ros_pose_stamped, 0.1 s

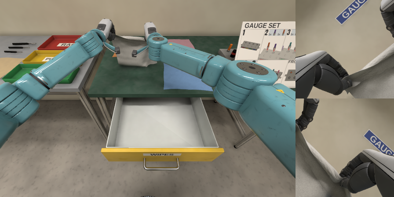R 806 1 1033, 73 7 -68, 68 6 73, 0, tips 10 44 122, 20 51 125, 4 57 126. L 805 170 1046, 73 -6 -68, -68 5 -73, 0, tips 16 -42 123, 18 -56 125, 4 -53 123. Base. Head 0 49. Camera 166 0 1310, 66 0 -75, 0 -100 0
right_pose: {position: {x: 0.8056, y: 0.0007, z: 1.0333}, orientation: {x: 0.617, y: 0.677, z: 0.297, w: 0.268}}
right_gripper: {position: 0.0000}
right_thumb: {thumb_x: 0.0100, thumb_y: 0.0441, thumb_z: 0.1222}
right_index: {index_x: 0.0205, index_y: 0.0513, index_z: 0.1248}
right_middle: {middle_x: 0.0036, middle_y: 0.0565, middle_z: 0.1257}
left_pose: {position: {x: 0.8054, y: 0.1702, z: 1.0464}, orientation: {x: -0.621, y: 0.673, z: -0.295, w: 0.272}}
left_gripper: {position: 0.0000}
left_thumb: {thumb_x: 0.0161, thumb_y: -0.0424, thumb_z: 0.1228}
left_index: {index_x: 0.0183, index_y: -0.0561, index_z: 0.1248}
left_middle: {middle_x: 0.0043, middle_y: -0.0534, middle_z: 0.1233}
base: {forward: 0.0000, left: 0.0000, turn_left: 0.000}
head: {pan: 0.001, tilt: 0.851}

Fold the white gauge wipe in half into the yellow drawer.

right_pose: {position: {x: 0.7865, y: -0.0014, z: 1.0132}, orientation: {x: 0.629, y: 0.691, z: 0.264, w: 0.238}}
right_thumb: {thumb_x: 0.0180, thumb_y: 0.0665, thumb_z: 0.1117}
right_index: {index_x: 0.0197, index_y: 0.0353, index_z: 0.1172}
right_middle: {middle_x: 0.0045, middle_y: 0.0467, middle_z: 0.1208}
left_pose: {position: {x: 0.7852, y: 0.1703, z: 1.0263}, orientation: {x: -0.634, y: 0.687, z: -0.262, w: 0.242}}
left_gripper: {position: 0.0005}
left_thumb: {thumb_x: 0.0189, thumb_y: -0.0654, thumb_z: 0.1117}
left_index: {index_x: 0.0196, index_y: -0.0384, index_z: 0.1171}
left_middle: {middle_x: 0.0047, middle_y: -0.0488, middle_z: 0.1210}
